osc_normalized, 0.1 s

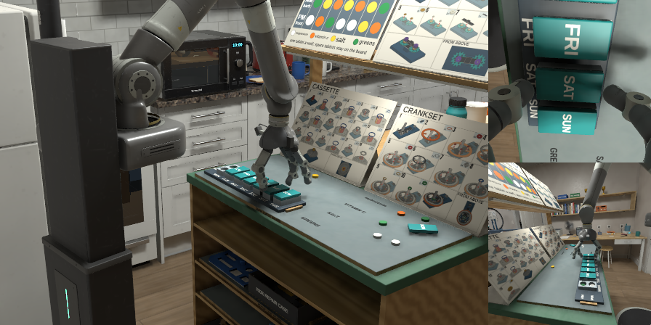R 499 -69 72, -2 0 -100, 99 -15 -2, 71, tips 0 -49 175, 30 94 176, 0 45 177, -30 95 176. Base. Camera -734 -1243 702, 65 69 -32, 73 -68 0

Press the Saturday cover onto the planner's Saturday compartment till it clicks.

[0.012, -0.056, 0.032, 0.000, -0.001, -0.028, -0.10, 0.000, -0.028, 0.005, 0.000, 0.081, -0.037, 0.000, 0.038, 0.002, 0.000, 0.082, -0.044, 0.000, 0.000, 0.000]
